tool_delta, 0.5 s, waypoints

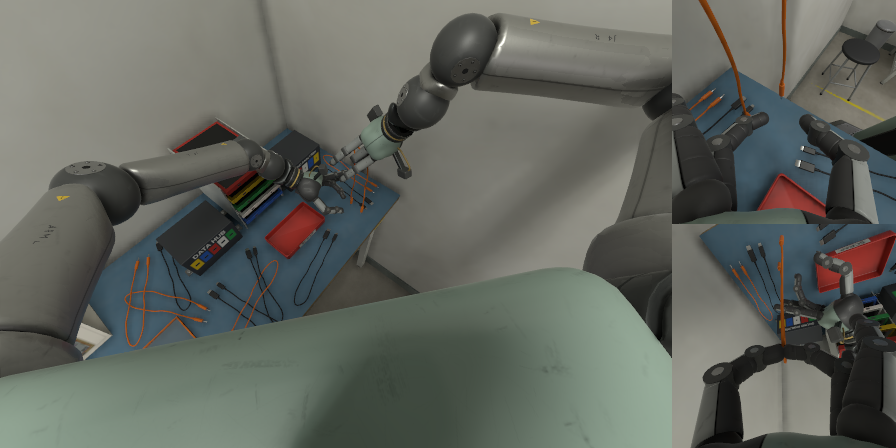R 70 442 433, -27 88 39, -81 1 -58, 0, tips 0 -8 130, 23 78 145, 0 6 131, -23 78 145. L 13 623 416, 81 57 -13, -15 0 -99, 34, tips 0 27 145, 23 -102 129, 0 -25 146, -23 -102 129. Base. Camera 755, 0 88 48, 100 0 0

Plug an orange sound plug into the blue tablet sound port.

R500501500500500500500t500505497i500501500m500492495r500500500 L501500504500500500501t500500500i500500500m500500500r500500500 B500500500
